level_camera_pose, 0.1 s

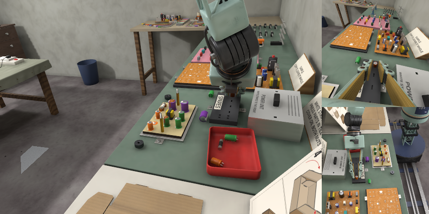R 226 370 763, 23 67 71, 95 1 -31, 24. Camera 417, -4 48 88, 100 9 0
R557592441523567571595501469024

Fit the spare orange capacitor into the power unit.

R557588441521567571596501471025
